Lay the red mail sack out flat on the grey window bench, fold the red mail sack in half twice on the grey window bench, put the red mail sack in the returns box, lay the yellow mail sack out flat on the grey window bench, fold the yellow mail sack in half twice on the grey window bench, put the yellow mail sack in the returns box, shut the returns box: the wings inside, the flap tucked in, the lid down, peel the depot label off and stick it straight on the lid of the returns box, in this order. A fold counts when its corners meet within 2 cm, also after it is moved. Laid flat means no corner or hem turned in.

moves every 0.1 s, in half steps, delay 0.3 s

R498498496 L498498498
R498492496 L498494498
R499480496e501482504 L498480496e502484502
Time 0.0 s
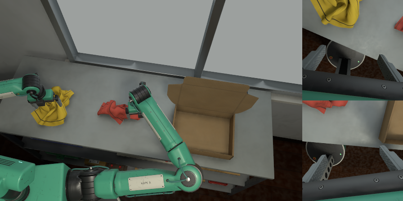C563 R491787375499600500599501510110e540748296 L372798393500600500599500510110e283746369

R499462496e500464502 L498462496e502464502
R498450496e501454504 L498450496e502454502
R498448496e499454506 L498448496e502456502
R498450498e499454504 L498450498e502456502
R498458498e501458504 L500458498e502460502
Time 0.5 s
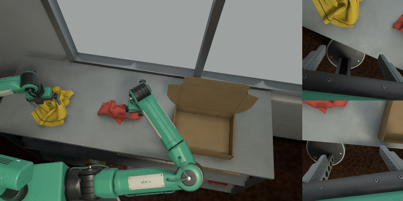C563 R492780375499600500599501510110e540741296 L372791393500600500599500510110e283739369

R498472496e500468502 L500472498e502468502
hold
hold
hold
hold
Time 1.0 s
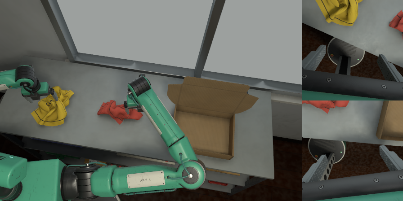C563 R491771375499600500599501510110e540732296 L372782393500600500599500511110e283730369

hold
B500498498
L498498496 B499490487
B497477470
R510500497 B494464454
B492455444
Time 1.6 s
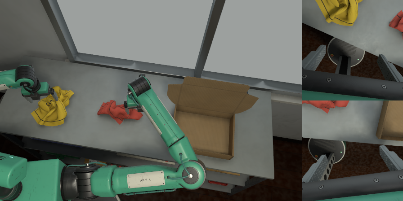C563 R492771374499600500600501510110e542732293 L373782394500600500600500510110e286730370

B492452441
B493454442
B494464453
B496476468
B498490486
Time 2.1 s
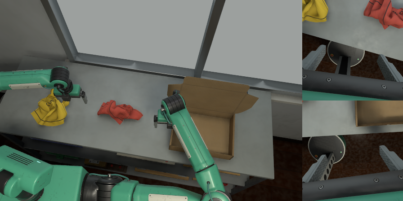C563 R534771349498600500600502491110e566732259 L421782390500600500600500491110e332730385

hold
hold
hold
hold
hold
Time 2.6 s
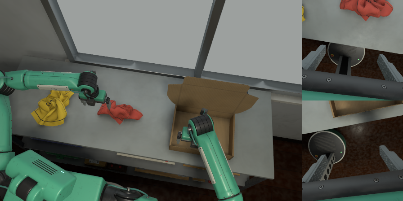C563 R546771337499600500599501483110e572731248 L436782387500600500599500483110e343730387

hold
hold
hold
hold
R479510513506500515496 L515498476491490489496
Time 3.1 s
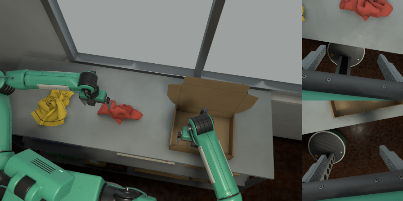C563 R548771336499600500599501483110e572732248 L438782387500600500599500483110e344730387

R457524530512500533492 L534494451479480479493
R428530554519502554500 L555482424461466467500
R403526575525506571495 L567466407444452459496
R390512585524508580500 L568448402432446460500e481552509
R388494587523510582496 L563430407427444463497
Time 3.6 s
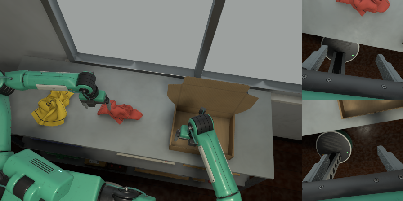C563 R541774342482598506597519483102e575742251 L443781380511599490599488494103e343735389

R397478588519514580500 L556414416421444470500
R409466589512516577496 L550404433416446477497
R415458592508518578500 L544394448411448481500
R422456595502520576496 L536388465407450486496e484536500
R430456596495520571500 L524386485404454490500e477524497
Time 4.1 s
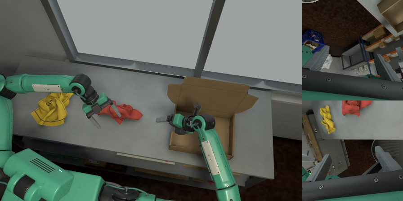C563 R513774365424559528557581485089e578766264 L460764356555567451579476557093e339748390

R434458597491520568495e465602587 L516388500400456493497
R438466599484522563500 L511394519399460495500
R440476599477522559496 L502400534397464497496
R440492599472520552500 L496418549395468500500
R437502601466520549496 L492428560393470502497
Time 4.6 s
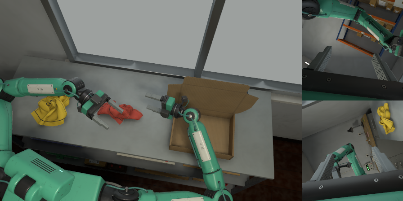C563 R495763392410502543491597476080e570794286 L469735352584512447545538581086e333752389

R428516596461518541500 L485446571393472502500
R425530592458518536496 L480462577393472502496
R443540586455522528500 L480482593395472502500
R466550583453526524496 L480496611393470500497
R502556574452532518500 L478516626395468498500
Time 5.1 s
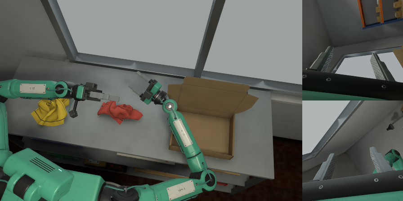C563 R477765419423481561446572455068e560802308 L467716368596476482527594520075e325751387

R529564569452536516495e518360546 L475532636395464498496
R548574560449538513500e505374540 L467548633397462497500e489488495
R545586551445536511496e492382543 L460562626397460495497
R539590535445534509500 L448576612398456493500
R533596522444532507496 L440590597398452493496e496508501
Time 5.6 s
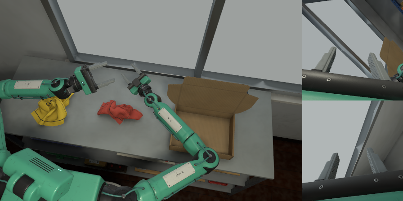C563 R475781440446499584421536450059e563773322 L462720401593485535535571438068e320750385

R527600507442530504500 L431598576400450493500e494502499
R521604491440526502496 L425602556404448494497e496502499
R519602477438526502500e438406552 L420604535409446496500
R516594466439524500496e430414551 L419596517413444499496
R508582457445518499500 L427584497424448502500
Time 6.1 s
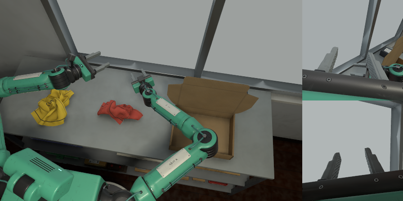C563 R484807447471542586407507465047e555745334 L446744428569531565569495428058e318751385

R504566455453514498500 L436568486438454504500
R504556453455514498495e419438543 L437560480444458505497
R503550447455512496500e459484526 L434552470444456507500
R500550436451510496500e502532512 L432548460443454511500
R498550424447508495496e527564505 L429544451440452518497
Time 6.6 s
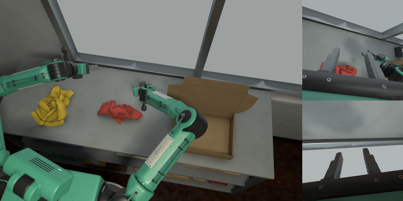C563 R488830437484579559402494482038e536725345 L427768430539575553592462486051e317753385

R501544411441508494500e531578504 L419536438436448522500
R499532413445506495496e525572503 L424524439445452523496
R495514432457502496500e514556502 L439510451460464521500e494474497
R496504456473500497500e506536503 L464502468476480515500e495464495
Re501518504 L486498486491492505500e500480498
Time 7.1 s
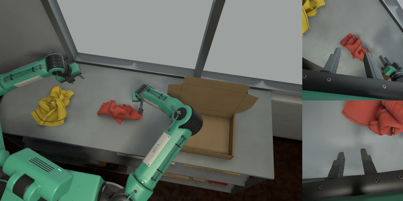C563 R488842417492598516400493493030e541738346 L406780418510598514588485545044e315752384

hold
hold
hold
R501512496e504526501
R503530492500496500500e508544501
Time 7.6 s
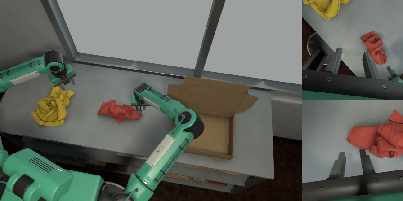C563 R488843410494600500400494495030e542742346 L400781412500600500582500558044e314747383

R507550489500494500500e503548506 L500498498
R507562491500494500500e501552506
R503562492500494498500e504562501
R499554494e499554504
R499538496e493532507
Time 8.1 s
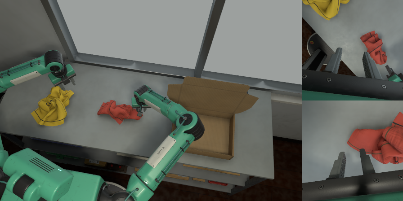C563 R489852409494600499401494492030e544751346 L400781412500600500582500558044e314747383

R498520498
R498508498
hold
hold
hold
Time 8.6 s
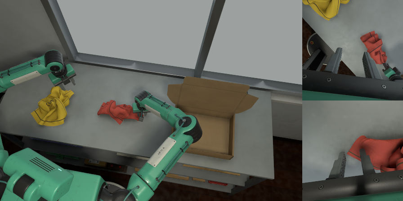C563 R489863408494600499401494490030e543759347 L400781413500600500582500558044e314747383

hold
R499498496
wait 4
R500502498
R500506498
R499508496
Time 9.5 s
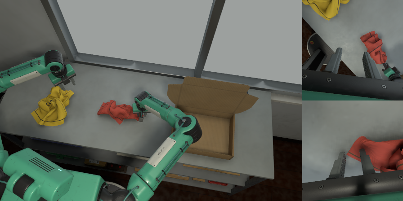C563 R489863408494600499401494490030e543759347 L400781412500600500582500558044e314747383

R499510496
R499508496
hold
hold
hold
hold
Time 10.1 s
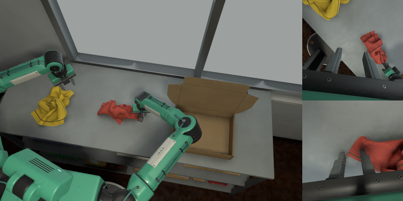C563 R489863408495600499401494490030e543759347 L400781412500600500582500558044e314748383

R498508496500500500490
R491508495
R487506496500500500490
R487506496
R487506496500500500495
R485506496500500500495
R489508495
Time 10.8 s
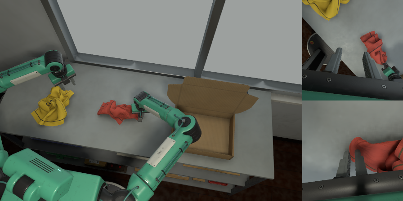C563 R487863408494600499401494490011e543759347 L400781412500600500582500558044e314748383

R493506495
hold
hold
hold
R496488497500504500500 L496490499499498496500
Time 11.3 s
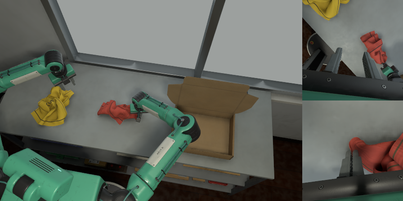C563 R485863408494600499401494490003e542759348 L400781412500600500582500558044e314748383

R492466497502508500500 L492480501497494492500
R488430500504516498500e503458496 L486466504496490484500
R486402498503524496500e503440494 L481456507495486476504
R480382501505528495500e501432492 L477448507492484473500
R476380501506532497500e497436492 L475446507492484473500
R468380504504536499500e489436495 L475446511492484473500
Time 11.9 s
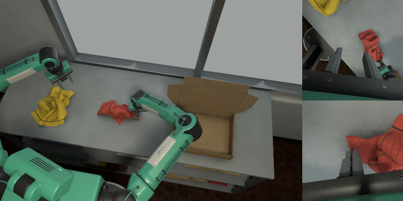C563 R483850408496600502400496502003e543751347 L397774414512599498577492564048e309747380

R460380505502540504500e484438498 L475446511490484471500
R454382506503542506500e478442501 L475448511488484471500
R451384508505542505500e472444504 L473448510488486473503
R448384507505544505500e466442504 L473446510488486473500
R448384507503546506500e464444503 L473446508486486474500
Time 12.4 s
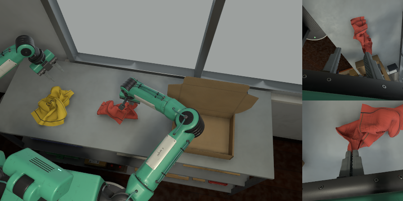C563 R474817410498600508407495536003e541733345 L390760417538592492562480576048e299749375

R450384506503546508500e462444501 L477448507486486474500
R452384506505544507500e462444499 L485448508486486474500
R456384506505544507500e461446497 L493446507484486474500
R458382505503544510500e459446493 L503446506484488474500
R460382505504546512500e457446492 L508446503484490474500
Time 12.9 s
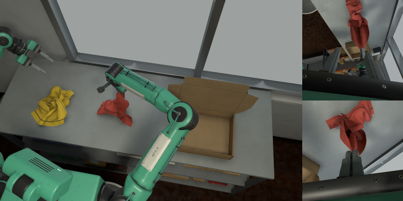C563 R460786413497599514431488571003e532716344 L384746420561578488546477586051e293750370

R460378505503546510500e454446490 L512444502482490472500
R462382503503546510500e451450492 L512444502482490472500
R462380505503544510500e448450489 L517446504483488474500
R466382504505542509500e448454489 L536446499483490474500
R472384502505538509500e450458486 L558448494483492474500
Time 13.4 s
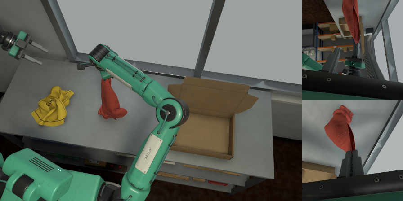C563 R448754415496598519468481593003e520700341 L385731422580558485531482593051e293751370

R480388501503532510500e452464486 L586450491481492474500
R486394500503528510500e454470488 L603450487481494476500
R490400499505526507500e454472490 L607452486483496478500
R490408499505522505500e455476492 L601456485485496480500
R492432497503516506500e461486497 L573468488488496483500
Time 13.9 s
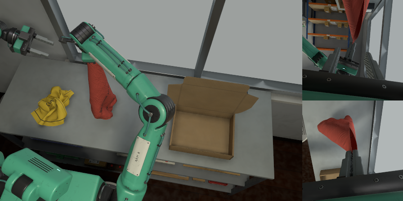C563 R441723416495597524503476597003e507688336 L403718422592535483520493598051e300752375

R494454497502510504500e472492500 L547478492493496489500
R498478498 L524488495497498494500
R500492498
hold
R503498496
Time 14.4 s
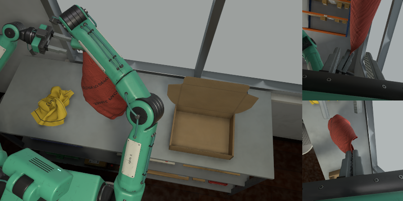C563 R438707417495596527517474595003e499684334 L420710420596522483517500599051e308751380

hold
hold
R503498496500502500500 L503498494
R505498495 L505496493
L505496493
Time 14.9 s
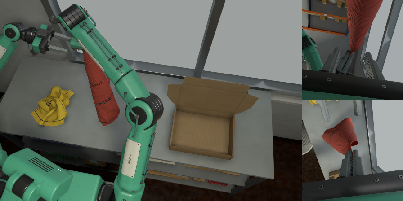C563 R438707417495596527517474595003e499684334 L420710420596521483517500599051e308752380

hold
hold
hold
hold
hold
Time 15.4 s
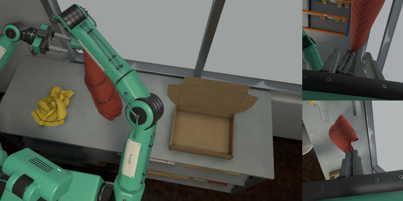C563 R439707417495596527517474595003e499684334 L420710419596521483517500599051e308751380

hold
hold
hold
hold
hold
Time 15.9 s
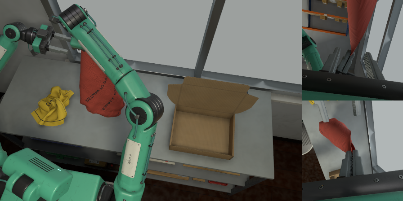C563 R439707417495596527517474595003e499684334 L420710419596521483517500599051e308751380

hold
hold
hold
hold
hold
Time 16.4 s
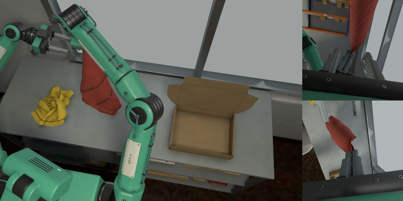C563 R439707417495596527517474595003e499684334 L420710419596521483517500599051e308751380

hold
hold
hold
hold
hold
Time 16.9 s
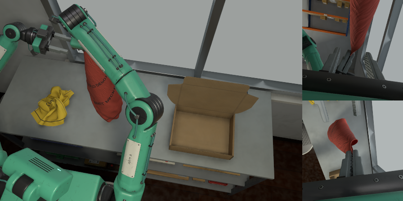C563 R439707417495596527517474595003e499684334 L420710419596521483517500599051e308751380

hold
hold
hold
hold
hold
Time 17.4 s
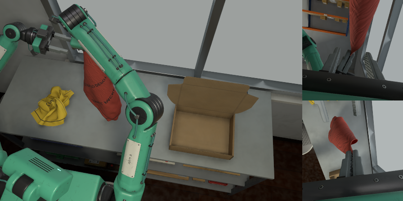C563 R439707417495596527517474595003e499684334 L420710419596521483517500599051e308751380

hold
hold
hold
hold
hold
